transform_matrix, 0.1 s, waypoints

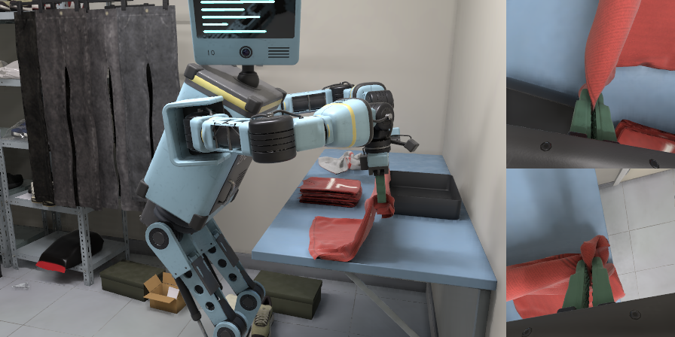R 546 -235 993, 14 -1 -99, 1 -100 1, 6. L 540 74 998, 14 -17 -98, -99 -3 -14, 3. Base. Camera 567 -1427 1361, -29 93 -25, 96 29 0
right matrix: 0.990 0.012 0.143 0.546 0.013 -1.000 -0.007 -0.235 0.143 0.009 -0.990 0.993; gripper: 0.006
left matrix: 0.003 -0.990 0.142 0.540 -0.985 -0.027 -0.170 0.074 0.172 -0.140 -0.975 0.998; gripper: 0.003
base: 0.000 0.000 0.000

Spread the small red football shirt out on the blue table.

right matrix: 0.988 0.010 0.156 0.546 0.013 -1.000 -0.014 -0.236 0.156 0.016 -0.988 0.994; gripper: 0.004
left matrix: 0.003 -0.989 0.145 0.540 -0.985 -0.028 -0.171 0.074 0.173 -0.143 -0.975 0.999
